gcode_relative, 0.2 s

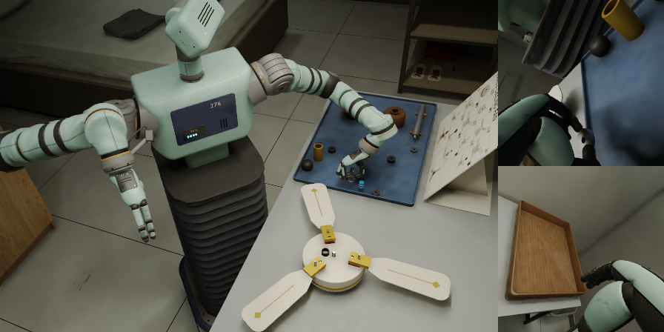R 470 -239 1231, 0 0 -100, 100 0 0, 81, tips 13 -10 103, 18 89 104, 3 90 105. L 230 408 839, 22 -6 -97, 26 96 0, 12, tips 15 -21 91, 14 -55 92, 5 -37 56. Base. Camera 1167 -215 1938, -71 21 -67, 37 92 -10

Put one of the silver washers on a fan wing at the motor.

T2 G91 G1 X0.0 Y0.0 Z0.0 A0.0 B0.0 C0.0 S0.0
T2 M100 (index) -0.1 1.2 -0.7
